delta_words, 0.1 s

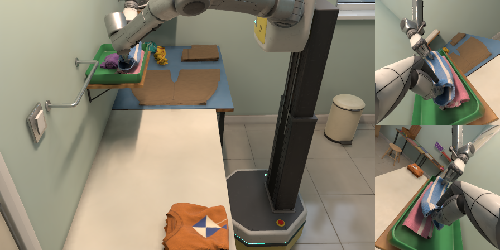R -265 546 1494, -10 98 -17, 2 -17 -99, 0, tips 17 39 134, 17 61 135, 7 49 68, -11 47 60. L -262 547 1299, -11 98 17, 2 18 -98, 0, tips 17 -40 134, 17 -63 135, 7 -49 67, -11 -47 60. Base. Camera 984, 0 57 82, 100 1 0

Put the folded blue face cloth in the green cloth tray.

R right 1 down 23 away 1 tipaway 0t501516495i502485494m500500500r500500500 L down 23 tipaway 0t501492498i501508498m500500501r500500500 B500500500
